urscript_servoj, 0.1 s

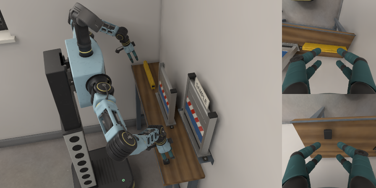R joints 76 92 -118 126 40 -46 -25, 356 -371 87, 34 -5 -94, 15 99 0, 40, tips 18 -28 131, 19 28 131, -19 27 131, -19 -27 131. L joints 72 98 -91 130 67 -58 -51, 391 377 192, 32 0 -95, -1 100 0, 38, tips 19 27 131, 19 -27 131, -19 -28 131, -19 27 131. Torso joints 761. Base. Camera -16 -1094 1309, 21 69 -69, 95 -31 -1
servoj([1.3238, 1.5998, -2.0649, 2.2049, 0.7021, -0.8051, -0.4296]) # right
rq_move(164) # right
set_thumb([0.018, -0.028, 0.131]) # right
set_index([0.019, 0.028, 0.131]) # right
set_middle([-0.019, 0.027, 0.131]) # right
set_ring([-0.019, -0.027, 0.131]) # right
servoj([1.2560, 1.7097, -1.5969, 2.2623, 1.1711, -1.0181, -0.8981]) # left
rq_move(168) # left
set_thumb([0.019, 0.027, 0.131]) # left
set_index([0.019, -0.027, 0.131]) # left
set_middle([-0.019, -0.028, 0.131]) # left
set_ring([-0.019, 0.027, 0.131]) # left
set_torso([0.761])
set_base([0.000, 0.000, 0.0000])

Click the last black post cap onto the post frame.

servoj([1.3049, 1.6755, -2.0711, 2.2267, 0.6805, -0.7848, -0.4248]) # right
rq_move(165) # right
set_thumb([0.019, -0.029, 0.131]) # right
set_middle([-0.019, 0.028, 0.131]) # right
set_ring([-0.019, -0.028, 0.131]) # right
servoj([1.2561, 1.7086, -1.5967, 2.2622, 1.1704, -1.0194, -0.8971]) # left
set_base([0.000, 0.000, 0.0312])
